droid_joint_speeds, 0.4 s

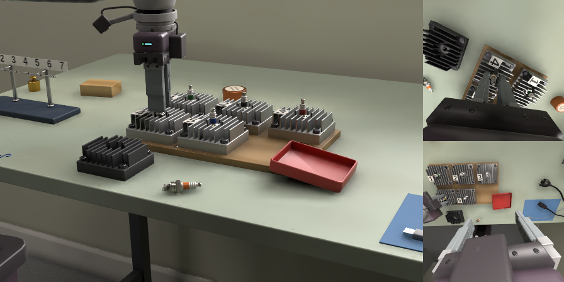R joints 10 14 37 102 0 27 -10, 394 -250 276, 0 0 -100, 0 -100 0, 94. L joints -29 59 33 68 -1 20 -54, 427 -13 71, 0 1 -100, 99 12 0, 21. Torso joints 875. Camera -509 -449 379, 88 32 -35, 34 -94 -3

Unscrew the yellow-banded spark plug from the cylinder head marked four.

[0.00, 0.00, 0.00, 0.00, 0.00, 0.00, 0.00, 0.00, 0.00, 0.01, -0.01, 0.00, -0.02, -0.01, -2.04, 0.77, 0.000]
